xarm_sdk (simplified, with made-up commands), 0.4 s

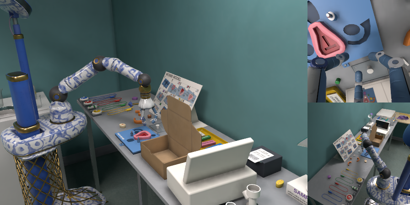R 352 -501 959, -1 -1 -100, 93 37 -1, 49, tips 0 -32 146, 28 16 147, -28 16 146. Base. Camera -684 -1743 1657, 62 71 -34, 74 -67 -5
arm.set_servo_cartesian([352.4, -501.0, 958.8, -179.5, 0.4, 111.7])
arm.set_gripper_position(293)
arm.move_thumb(0.0, -32.4, 146.4)
arm.move_index(28.3, 16.1, 146.7)
arm.move_middle(-28.1, 16.1, 146.3)
base.move(0.0, 0.0, 0.0)

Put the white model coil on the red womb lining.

arm.set_servo_cartesian([434.9, -450.7, 958.1, -180.1, 0.1, 83.1])
arm.move_thumb(0.0, -31.6, 146.3)
arm.move_index(28.3, 16.0, 146.6)
arm.move_middle(-28.0, 15.9, 146.2)
base.move(0.1, 0.2, 0.0)
